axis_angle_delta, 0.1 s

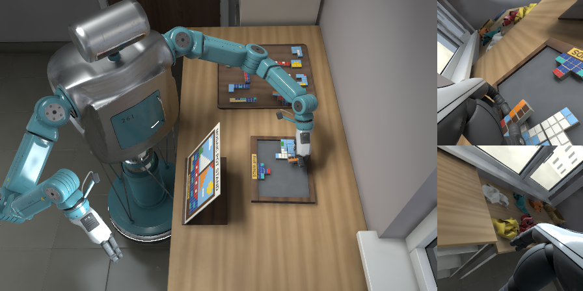R 474 -329 230, 0 0 -100, 100 0 0, 96, tips 15 -12 123, 21 106 124, 4 106 125. L 571 390 42, -1 0 -100, -82 57 1, 9, tips 18 -30 107, 18 -63 108, 7 -44 63. Base. Camera 1015 -354 1299, -45 36 -82, 65 76 -2

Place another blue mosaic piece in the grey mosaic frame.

right position: 0.0 0.0 0.0; rotation: 1.00 0.00 0.07 0.1
left position: 1.7 -1.0 -0.6; rotation: 0.02 -0.07 -1.00 9.5; gripper: 0.0; thumb: 0.0 -1.1 -0.5; index: 0.2 1.2 -0.6; middle: 0.0 0.0 0.0
base: 0.0 0.0 0.0
